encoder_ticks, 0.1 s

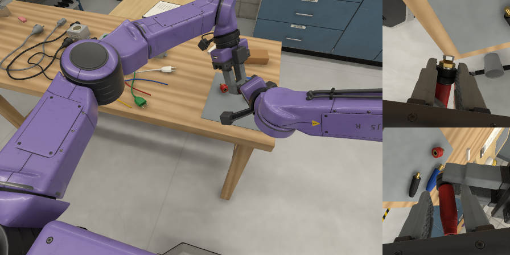R joints 125 26 55 117 28 55 -38, 567 -8 161, 79 29 -55, 25 66 70, 39. L joints 100 9 77 45 99 107 53, 596 17 141, -26 -40 -88, 81 -59 2, 27. Torso joints 671. Camera 120 20 573, 56 16 -81, 28 -96 0
3469,2342,2671,3380,2370,2678,1619,39,3183,2155,2920,2561,3178,3265,2655,27,671

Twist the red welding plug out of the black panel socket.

3468,2346,2670,3380,2371,2671,1616,1,3184,2155,2920,2562,3178,3265,2655,17,671
